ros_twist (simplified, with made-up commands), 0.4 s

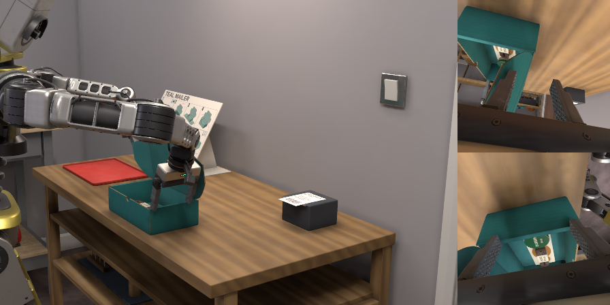R 435 -112 886, -6 35 -94, -99 -16 0, 100. L 477 200 956, 11 -65 -75, 99 16 0, 50. Base. Camera -173 -1682 1423, 43 87 -23, 90 -44 1

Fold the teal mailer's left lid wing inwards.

right_twist: {linear: {x: 0.000, y: 0.000, z: 0.000}, angular: {x: 0.00, y: 0.00, z: 0.00}}
right_gripper: {position: 0.100}
left_twist: {linear: {x: -0.009, y: -0.101, z: 0.000}, angular: {x: 0.00, y: 0.00, z: 0.00}}
left_gripper: {position: 0.050}
cmd_vel: {linear: {x: 0.000, y: 0.000}, angular: {z: 0.000}}
